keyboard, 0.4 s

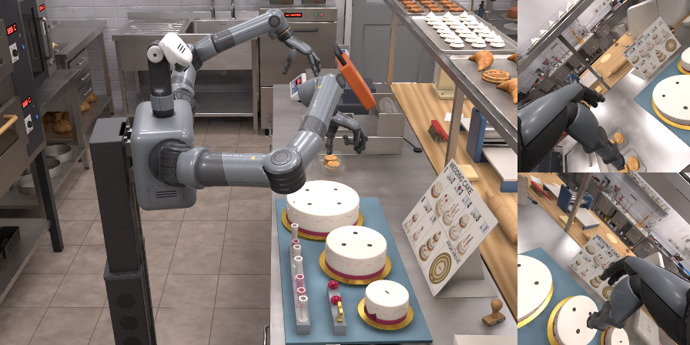R 246 740 1630, 1 100 0, 98 -1 18, 71, tips 17 2 124, 27 89 125, 6 90 125, -13 40 67. L 148 658 2156, -1 100 -1, -99 0 15, 96, tips 17 13 122, 29 -106 123, 6 -107 125, -18 -107 121. Base. Camera 1138, -1 45 89, 100 2 0

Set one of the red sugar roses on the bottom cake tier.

R> a11 f73 s61 q4 x23 thumb 0 15 -1 index 0 -7 0 middle 0 -7 -1 ring 0 0 -2
